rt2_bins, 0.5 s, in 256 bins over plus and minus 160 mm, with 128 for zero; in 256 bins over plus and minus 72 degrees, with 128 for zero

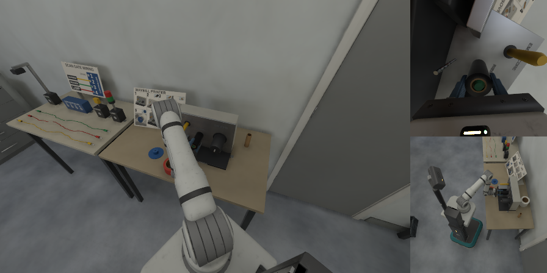R 493 -353 126, 41 -91 -1, 45 20 87, 51. Base. Head -46 44. Camera -19 91 842, 50 -52 -70, -72 -69 0

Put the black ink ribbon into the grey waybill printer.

0 128 128 128 128 128 128 106 128 128 128 128 128
